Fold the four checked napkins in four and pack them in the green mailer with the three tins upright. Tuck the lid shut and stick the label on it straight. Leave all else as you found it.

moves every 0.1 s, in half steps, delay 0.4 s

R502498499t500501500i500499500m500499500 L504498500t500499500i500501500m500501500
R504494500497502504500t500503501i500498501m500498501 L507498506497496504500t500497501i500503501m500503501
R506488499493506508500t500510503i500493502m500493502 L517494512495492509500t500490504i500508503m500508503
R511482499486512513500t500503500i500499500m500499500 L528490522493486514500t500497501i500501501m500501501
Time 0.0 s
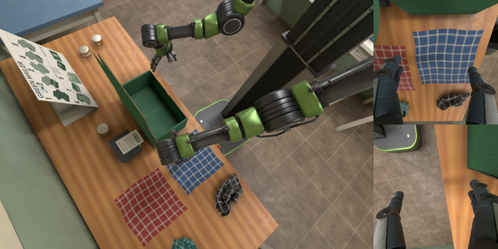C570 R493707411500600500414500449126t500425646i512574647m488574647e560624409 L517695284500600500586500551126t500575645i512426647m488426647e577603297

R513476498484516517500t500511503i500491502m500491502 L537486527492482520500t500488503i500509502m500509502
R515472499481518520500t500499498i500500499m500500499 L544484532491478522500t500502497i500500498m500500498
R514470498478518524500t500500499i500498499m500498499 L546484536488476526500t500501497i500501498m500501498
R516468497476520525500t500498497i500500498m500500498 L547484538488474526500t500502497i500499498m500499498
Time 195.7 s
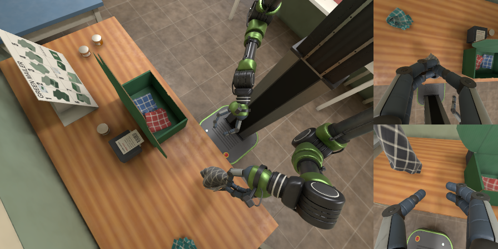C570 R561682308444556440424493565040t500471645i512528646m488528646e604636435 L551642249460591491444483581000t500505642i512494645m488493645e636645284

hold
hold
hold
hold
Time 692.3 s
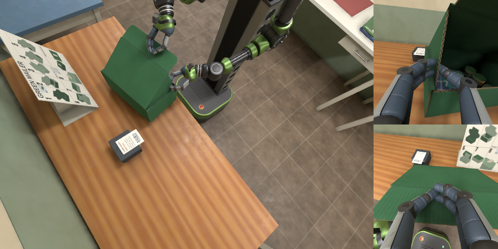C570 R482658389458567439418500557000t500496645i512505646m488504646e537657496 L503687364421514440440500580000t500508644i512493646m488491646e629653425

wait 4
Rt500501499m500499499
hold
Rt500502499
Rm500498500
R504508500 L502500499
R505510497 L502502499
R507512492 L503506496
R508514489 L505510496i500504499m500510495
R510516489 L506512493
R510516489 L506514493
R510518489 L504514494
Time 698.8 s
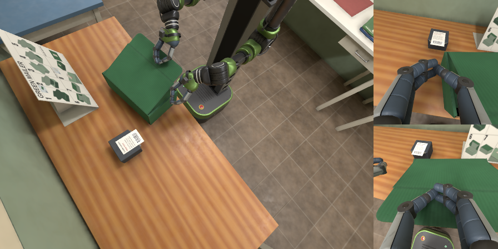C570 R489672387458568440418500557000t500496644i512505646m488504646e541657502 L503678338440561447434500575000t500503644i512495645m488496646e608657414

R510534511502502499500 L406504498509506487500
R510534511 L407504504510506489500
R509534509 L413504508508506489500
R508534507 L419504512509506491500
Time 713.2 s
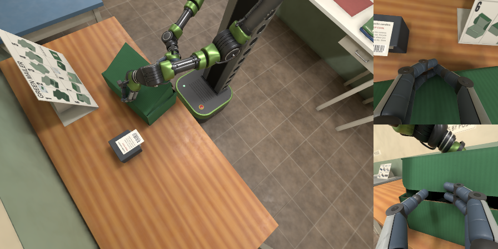C570 R492693385458490410410497543030t500477646i512524647m488523647e543657505 L448697349453582467442500582000t500504645i512495646m488494647e562644390

R497498499498500501500
Ri500507502
Ri500506502
hold
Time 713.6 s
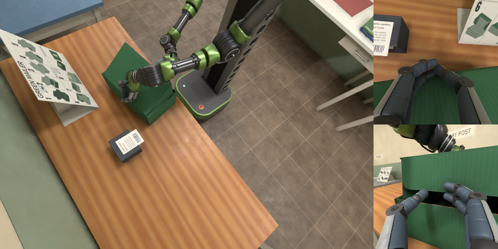C570 R490693383458485410410495543030t500477646i512525647m488523646e541657502 L448697349453582467442500582000t500504645i512495646m488495647e562644390

R500498500503500496500
R500496500509500491500i500506501
R503494501517500485500i500505501 L504498503
R503492501524500480500 L502494504
R503490501525500477500 L501488502
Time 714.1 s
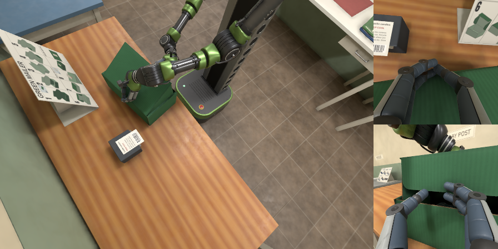C570 R490693383458484410410495543030t500477646i512524647m488523646e541657502 L448697349453582467442500582000t500504645i512495646m488495647e562644390

R501490502526500475500i500504501 L498484501
R501490502526500475500i500503501 L501482502
R501490502527500474500 L502484504
R501490502526500476500 L506486508
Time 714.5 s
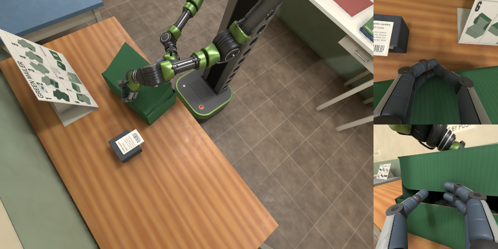C570 R490693383458496410409498542030t500477646i512525647m488523646e544657506 L448697349453582467442500582000t500504645i512495646m488494647e562644390

R501490502525500477500i500502501 L509488509
R500490500522500481500 L512484516
R500492500516500483500 L519478526
R500494500511500490500 L529470537
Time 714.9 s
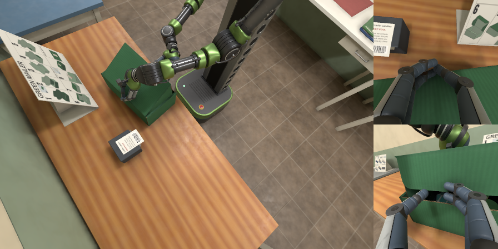C570 R491692384459516410410505543030t500477646i512524647m488523646e546657508 L448694349453582467442500582000t500504645i512495646m488495646e562644391

Ri500503500 L542464547
L550458554
L553456557
L553458555
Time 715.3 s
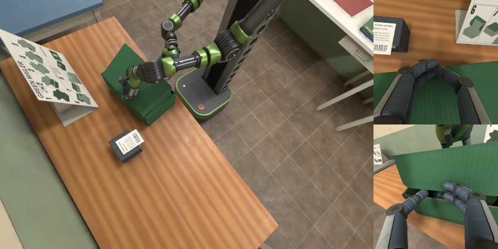C570 R491691384461530413411510544029t500477646i512523647m488523646e546657509 L450691352453582467442500582000t500504645i512495646m488495646e565646393

L545464549
L539474539
R503500501 L527486529
R503502501 L519498522
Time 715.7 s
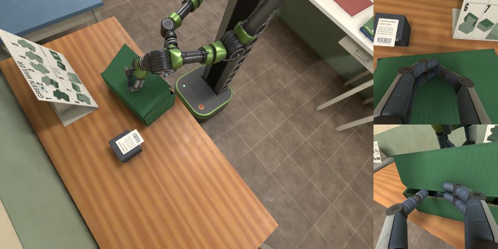C570 R491691384461532414411510544029t500477646i512522646m488523646e546657509 L457685361453582467442500582000t500504645i512495646m488495646e574651398

R504504503i500504502 L514508516
R504504503500500500500 L512514512
R504504503 L511518510
R506506504 L508518507
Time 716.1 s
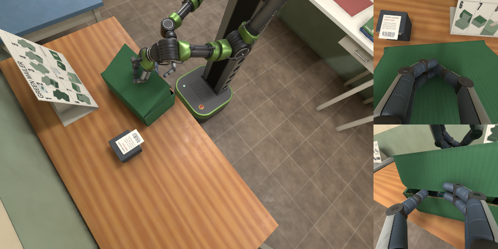C570 R491691384461532414411510544029t500477646i512522646m488522646e546656509 L463680367453582467442500582000t500504645i512495646m488495646e579653401

L508518507
R504504503 L507518506
R504502503 L507518506
R504502503 L504514505
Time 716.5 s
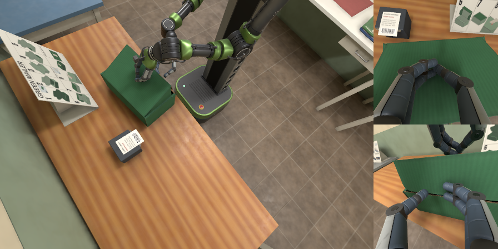C570 R491692385461532414411511544029t500477646i512522647m488522646e546656509 L465682369453582467442500582000t500504645i512495646m488495646e581653402

L504510505
hold
hold
hold
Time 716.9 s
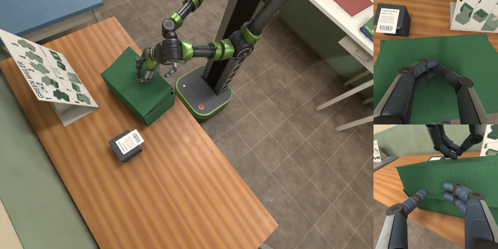C570 R492693386461533414411511544029t500477646i512522647m488522646e547656510 L466685370453582467442500582000t500504645i512495646m488495646e582654403

R506498504498500501500 L494494492
R514498511496502502500i500505501 L486488484
R522500518495502504500 L475482474
R526502523494502505500i500500499 L469480468
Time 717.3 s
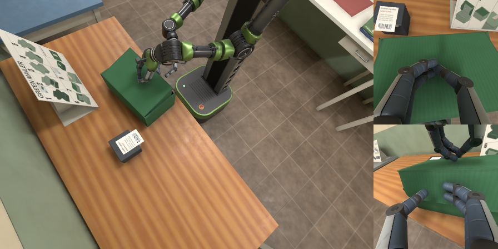C570 R492693386461533414411511544029t500477646i512522647m488522646e547656510 L466686370453582467442500582000t500504645i512495646m488495646e582654403

R527502525494502507500i500497499m500501501 L461488459
R524500522493504508500 L454498449
R520504519493504508500 L444510438
R516508515492502506500 L439518432
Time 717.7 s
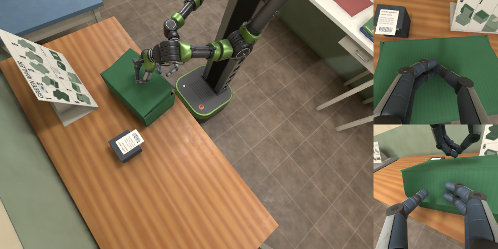C570 R495693388460530413411510545031t500477646i512526648m488522646e549656513 L462684367453582467442500582000t500504645i512495646m488495646e578653401

R512516512492500506500i500499500 L442524433
R511520510493500508500 L449528440
R511524508493500508500 L462530452
R510524506493500508500 L472534465
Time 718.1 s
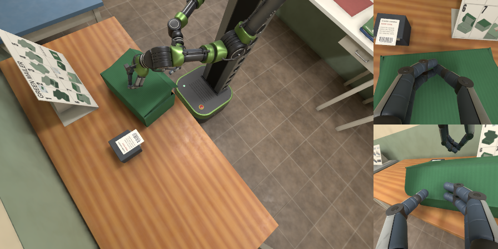C570 R498694391457525413412508546030t500477646i512523647m488523647e551655517 L454685357453582467442500582000t500504645i512495646m488495646e569648395

R508522507494500505500m500500499 L482534475
R507518506495500504500 L488532484
L497528493
R504506503 L503520501
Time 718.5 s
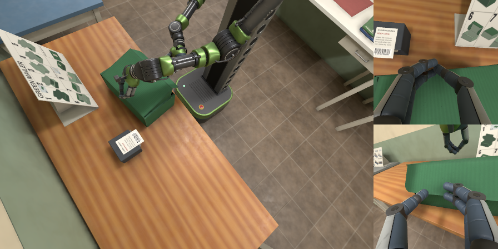C570 R500697393456519412411506546029t500477646i512523647m488523647e551655518 L446690348453582467442500582000t500504645i512495646m488495646e560642390

L511516508
L512512512
hold
hold
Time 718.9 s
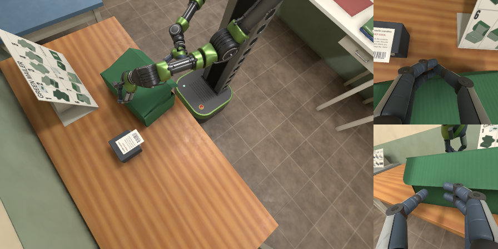C570 R500700393456517412411506546029t500477646i512523647m488522646e550655517 L444695346453582467442500582000t500504645i512495646m488495646e558641388

hold
hold
R498494496502500499500 L504500503
R495490494503500496500
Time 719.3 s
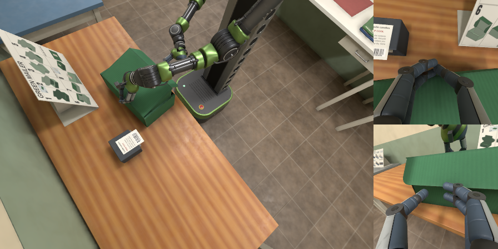C570 R500700393456517412411506546029t500477646i512522647m488523646e550655517 L445697347453582467442500582000t500504645i512495646m488495646e559642389

R491486491506500495500
R491484491506500493500
R494476492507500492500
R495468494507500492500i500501500
R496458495507500492500m500500501
R495454494509500491500
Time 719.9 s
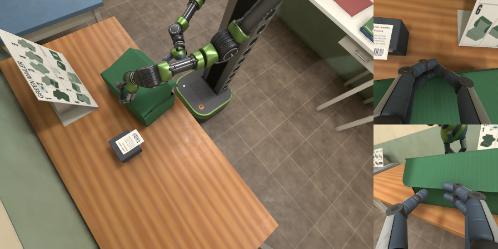C570 R499698392456519412411506546029t500477646i512522647m488523646e550655517 L445697347453582467442500582000t500504645i512495646m488495646e559642389

R494450492511500490500
R494450492511500490500
R499458498512500488500
R505468506515500484500
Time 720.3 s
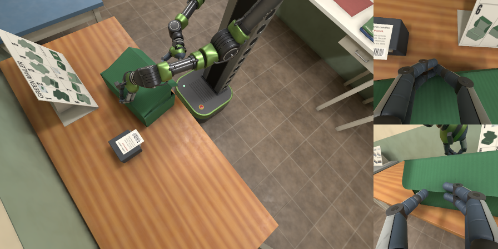C570 R498693391457525413412509546029t500477646i512522646m488522646e551655518 L445697347453582467442500582000t500504645i512495646m488495646e559642389

R512474512516500483500
R512476512516500483500
R507470506518500482500
R498464496520500482500
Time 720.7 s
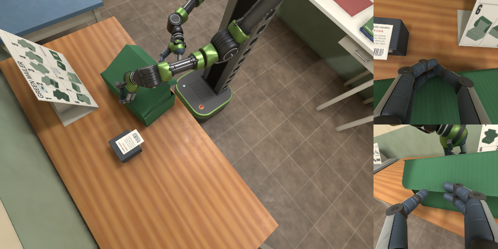C570 R497686390459534415412511547029t500477646i512523647m488523647e551655518 L445697347453582467442500582000t500504645i512495646m488495646e559642389

R484460485518500482500
R475462474516500486500
R469472468511500490500
R469480468505500496500
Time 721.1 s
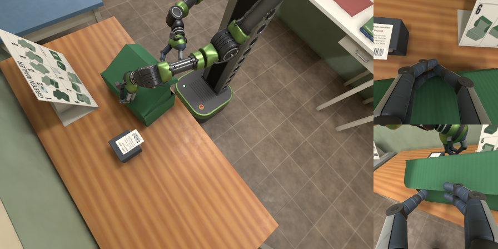C570 R499682392463546419414515548029t500477646i512523647m488523647e551655517 L445697347453582467442500582000t500504645i512495646m488495646e559642389

R477496475496500502500
R483510484491500509500
R491518491484500514500
R495520494481500520500
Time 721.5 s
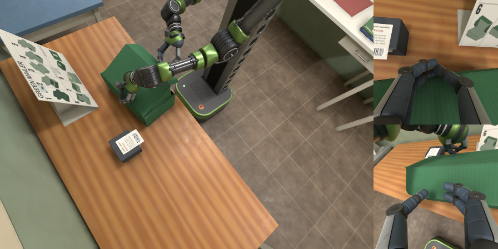C570 R495677388467555423415518549029t500477646i512523647m488523647e546656509 L445697347453582467442500582000t500504645i512495646m488495646e559642389

R496520495475500523500
R496522495476500525500m500502500
R495522494474500525500
R494520492474500525500
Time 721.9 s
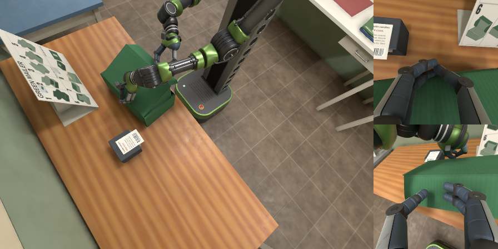C570 R492678385465550421414516548029t500477646i512523647m488521647e546657509 L445697347453582467442500582000t500504645i512495646m488495646e559642389

R494518492476500525500m500504501
R492514493477500522500
R491512491479500521500
R491510491480500518500m500505502
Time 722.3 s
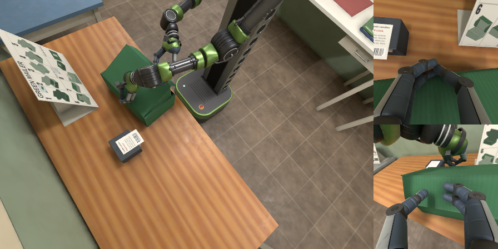C570 R491681384459533415412511546028t500477646i512523647m488521646e547656510 L445697347453582467442500582000t500504645i512495646m488495646e559642389

R493510490482500518500m500506502
R493508490484500517500
R493508490485500516500m500507503
R494506492486500513500
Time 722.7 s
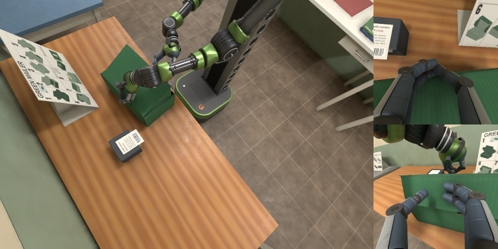C570 R490683382456517412411505545028t500477646i512523647m488520645e546656509 L445697347453582467442500582000t500504645i512495646m488495646e559642389

Rm500508503
R497500495
R498498496498498501500
R498498496498498501500m500509503
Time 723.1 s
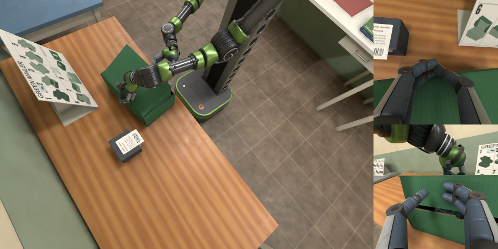C570 R488685381455504411411501545028t500477646i512523646m488520646e544657507 L445697347453582467442500582000t500504645i512495646m488495646e559642389

Rm500509503
hold
Rm500510503
hold
